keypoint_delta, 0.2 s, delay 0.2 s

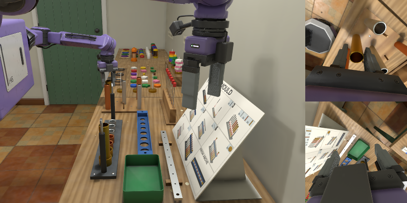R 109 169 486, 0 100 0, -64 0 -77, 94. L -223 376 1235, 0 100 0, 90 0 44, 42. Base. Camera 498, 1 35 94, 100 -2 0

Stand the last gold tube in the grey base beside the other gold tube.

R500500500 L500500500480500491520500510 B500500500
